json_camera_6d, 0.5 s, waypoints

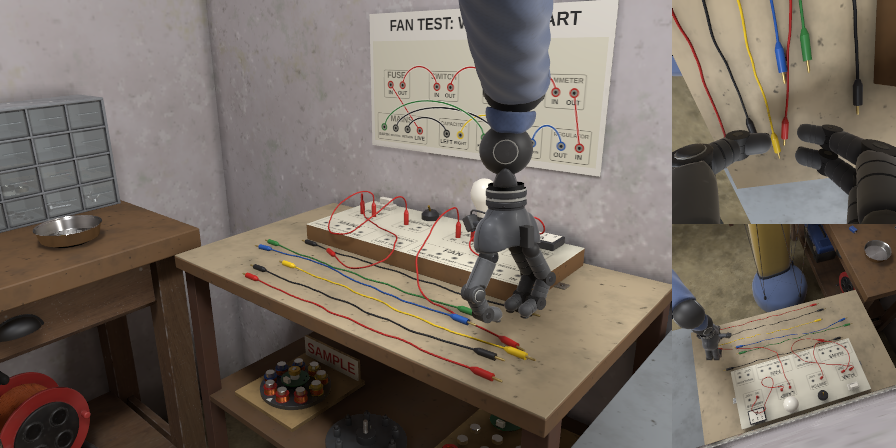R 270 146 929, 7 98 21, 87 -16 47, 28, tips 0 -26 159, 15 24 160, -15 25 160. Base. Camera 496, -4 -95 -32
{"arm": {"position": [0.270, 0.146, 0.929], "rotation": [-0.491, -0.151, 0.858, 0.868, -0.160, 0.469], "gripper": 0.028, "thumb": [0.000, -0.026, 0.159], "index": [0.015, 0.024, 0.160], "middle": [-0.015, 0.025, 0.160]}, "base": [0.000, 0.000, 0.000]}

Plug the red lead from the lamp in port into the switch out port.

{"arm": {"position": [0.272, 0.169, 0.936], "rotation": [-0.511, -0.149, 0.847, 0.857, -0.166, 0.488], "gripper": 0.018, "thumb": [0.000, -0.020, 0.159], "index": [0.015, 0.019, 0.160], "middle": [-0.015, 0.020, 0.160]}, "base": [0.000, 0.000, 0.000]}
